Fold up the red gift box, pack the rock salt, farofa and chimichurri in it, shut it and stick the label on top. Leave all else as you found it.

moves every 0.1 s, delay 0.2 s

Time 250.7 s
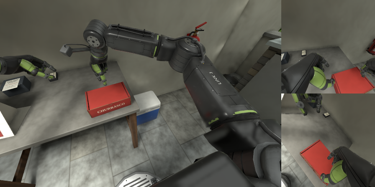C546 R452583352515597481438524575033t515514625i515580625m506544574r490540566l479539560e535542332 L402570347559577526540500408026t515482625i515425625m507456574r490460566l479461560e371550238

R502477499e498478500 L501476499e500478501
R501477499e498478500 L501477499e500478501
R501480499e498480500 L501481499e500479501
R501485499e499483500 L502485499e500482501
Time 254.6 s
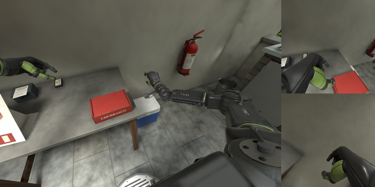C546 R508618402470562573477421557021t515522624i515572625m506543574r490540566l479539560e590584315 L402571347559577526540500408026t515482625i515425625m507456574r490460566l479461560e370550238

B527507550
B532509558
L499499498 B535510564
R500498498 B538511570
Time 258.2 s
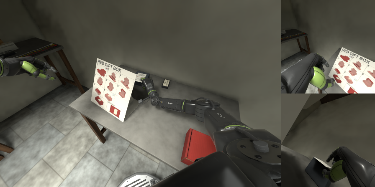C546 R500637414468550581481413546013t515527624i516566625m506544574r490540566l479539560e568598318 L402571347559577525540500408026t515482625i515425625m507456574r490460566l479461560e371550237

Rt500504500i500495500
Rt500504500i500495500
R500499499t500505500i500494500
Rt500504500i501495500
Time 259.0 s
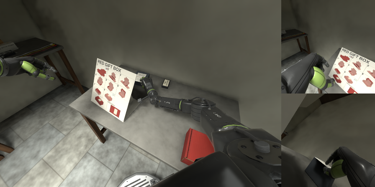C546 R500637415468550581481413546000t515535624i516557626m506543575r490540566l479539560e567598318 L402571347559577526540500408026t515482625i515425625m507456574r490460566l479461560e370550238

R501493500t500506499i500498499
R501487502t500507497i501492497m500500499r500500499
R501480506t501512495i502486495m500500497r500500497l500500498
R501474508t501518493i503482493
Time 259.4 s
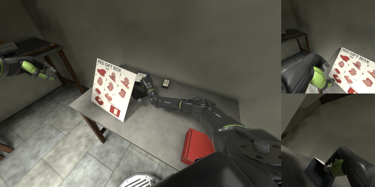C546 R500635416468550581481413546000t515539625i516552626m506543575r490540566l479539560e568598318 L402571347559577526540500408026t515482625i515425625m507456574r490460566l479461560e370550238

R502471508t502519493i503485494m500500497r500500497l500500497
R501471508m500500497r500500497
R501472509m500500497l501500498
R501472509m500500497r500500497l501501498
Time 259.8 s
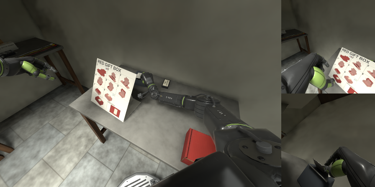C546 R500625419468550580481413547000t515539624i517549625m506544571r490540563l479539557e571593320 L402571347559577526540500408026t515482625i515425625m507456574r490460566l479461560e370550238

R501473509m500500497l500500498
R501472508m500500497r500500497l500500498e501487507
R501472504e504486506
R500473501m500500497r499501498l500501498
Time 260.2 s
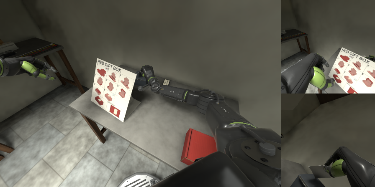C546 R500615423468550580481413546000t515539624i517549625m506544567r491540560l479540554e572590321 L402571347559577526540500408026t515482625i515425625m507456574r490460566l479461560e370550238

R500483499
R501492499
Rt503518493m500501499r500501499l500501499
hold
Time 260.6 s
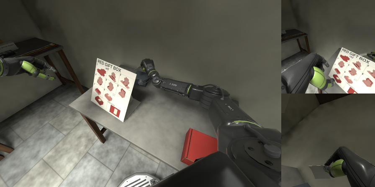C546 R500605424468550580481414547000t515539624i517549625m506544564r490541558l479541552e574585323 L402571347559577526540500408026t515482625i515425625m507456574r490460566l479461560e370550238

hold
Rr500501499 B497498494
B490495483
B483493470
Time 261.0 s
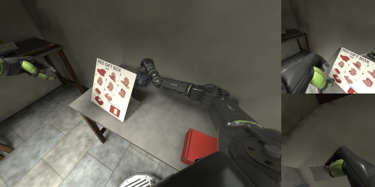C546 R500604424468550580481413546000t515539624i517549625m506545563r490541557l478541551e575585322 L402571347559577526540500408026t515482625i515425625m507456574r490460566l479461560e371550238

B477490458
B471487448
B465485439
B462484433
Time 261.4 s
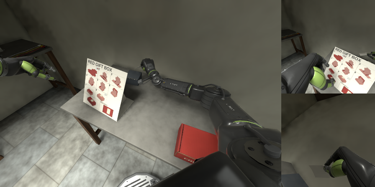C546 R501604424468550581481413546000t515539624i517549625m506545563r490542556l478542551e580585319 L403571346559577526540500408026t515482625i515425625m507456574r490460566l479461560e373550238

B459483428
B457483424
B457483423
B457483424
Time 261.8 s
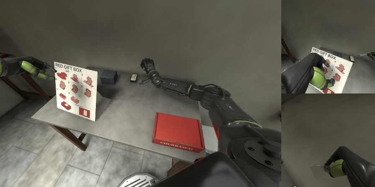C546 R500605424468550580481413547000t515539624i517549625m506545563r490542556l478542551e580585318 L402571346559577525540500408026t515482625i515425625m507456574r490460566l479461560e373550239

B458483427
B461484432
B466486439
Rt504518493i502486494r500501500 B471487447
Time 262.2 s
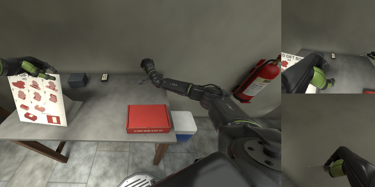C546 R500605424468550580481413546000t515539624i517549625m506545563r490542556l478542551e578585320 L402571346559577525540500408026t515482625i515425625m507456574r490460566l479461560e372550239

B477489457
B483492469
Rt504518493i496488494 B490496481
Rt503507498i495499499m500500501
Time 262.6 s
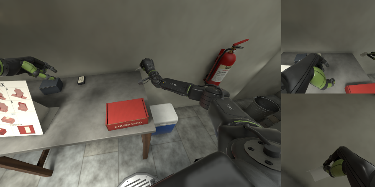C546 R500604425468550580481413546000t516540624i524546624m506545563r490543556l478542551e573585324 L402571347559577526540500408026t515482625i515425625m507456574r490460566l479461560e370550238

Rt503501500i497504501m500500502r500500501l500500501
Rt506498502i498506502m500500503r500499503l500499502
Rt507501501i499502501m500499503l501499503
Rm500500501r499500501l501500501
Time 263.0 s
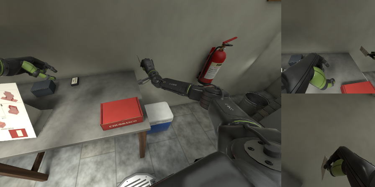C546 R500605425468550580481413546000t508548621i519541622m506545564r490543556l478542551e574585323 L402571347559577526540500408026t515482625i515425625m507456574r490460566l479461560e370550238

Rt508501501m500500499r499501499l500501499
Rt507494503i498509503r500500499l500500499
Rm500499503r500499503l500499502
Rm500499506r500498505l501498504
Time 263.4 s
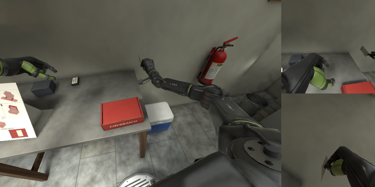C546 R500604424468550581481413546000t508548621i518542622m506544566r490542558l478541553e574585323 L402571346559577526540500408026t515482625i515425625m507456574r490460566l479461560e370550238

Rt508504500i500499500m500500501r500500501l501500501
R499498493500499500500t508505499m500500497r500501497l501501498 L503501498500502501500t501502500i500498500
R492498471500494500500i500498499m500500497r500500497 L513511496498510505500
R485499450500489500500t508494503i499508503m500500499r500500499l500500499 L523522495496518509500t500505500i500496500
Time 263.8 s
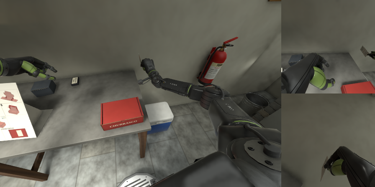C546 R500605424468550580481413546000t507548622i518542623m506544569r490541561l479540555e575585323 L402571347559577525540500408026t515482625i515424625m507456574r490460566l479461560e371550238

R482499441500487500500m500500503r500499503l500499503e525498488 L528527494495522511500
R481498440501486500500t509507498i501496498e522497489 L528527494496523512500t500505500i500495500
R480499439500486501500t507495503i498508503m500499504r500499504l500499503e518499490 L528528495496523512500
R480500439500486501500m500500504r500500503l500499503e515501490 L529528495497522511500t500505500i500495500
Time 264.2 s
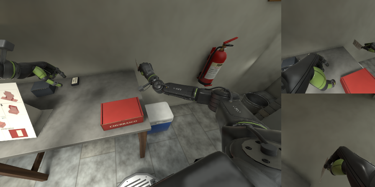C546 R494605406458550576475414544000t507548622i518542623m506544568r490541560l478540554e583585319 L410580344554584509518498402032t515486625i515421625m507456574r490460566l479461560e372552242

R480499439500486500500t508511496i501493496m500500499r500501499l501500499e513500491 L529528495498522511500
R480499440500485500500t508495502i499508503m500500499r500501499l501501499e509500493 L529527494499523512500t500505500i500495500
R480499440500485500500t509509497i501494498e507502494 L529527494500523512500
R480499441500486500500t509511496i501492497m500500497r500500497l500501498e504504495 L529527494501523512500t500505500i500495500
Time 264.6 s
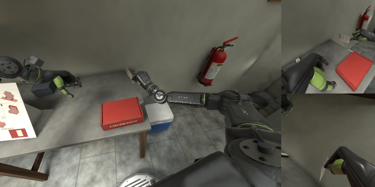C546 R484605377442550564466414537000t507548622i518542622m506544570r490541562l479539557e591584314 L423594342535593487481494402041t515491625i515415625m507456574r490460566l479461560e377556254

R481500443500487500500t507494503i498508503e501504497 L529528494501523512500
R483499449500488501500m500499500r500500501l500499500 L527525494501521511500
R490499470m500499503r500499504l500499503 L516514496501513506500
R496499490500497500500t508495502m500500504r500499504 L505503498500504502500
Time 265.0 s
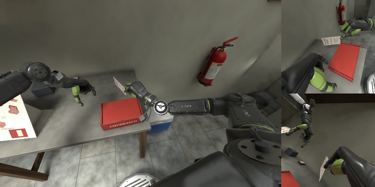C546 R475605352430550551460413530000t508548622i519542622m506544568r490541560l479541555e592586312 L434607339512597479450488414048t515496625i515410625m507456574r490460566l479461560e383559262

Rm500500504r500500503l500500503
hold
Rm500500502 L500499499
Rr500500501 L500499499
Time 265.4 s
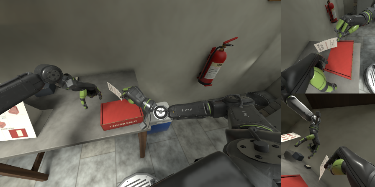C546 R473605347428550548458413528000t507547622i518542623m506543573r490540565l478539558e592586312 L437609339507597479444486418049t515497625i515410625m507456574r490460566l479461560e384559263

R499505498
R495516496500501500500
R494524494
R496526492
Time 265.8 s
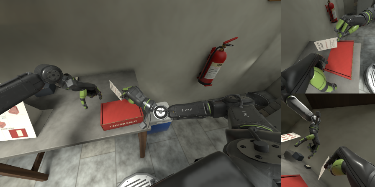C546 R473606347428550548459413528000t507547622i518542623m506544574r490541566l478539559e592587312 L437609339507597479444486418049t515497625i515410625m507456574r490460566l479461560e384559263

R501525492e495511496
R506524492501500501500e498509495
R508524490e500509494
R509524489501500501500
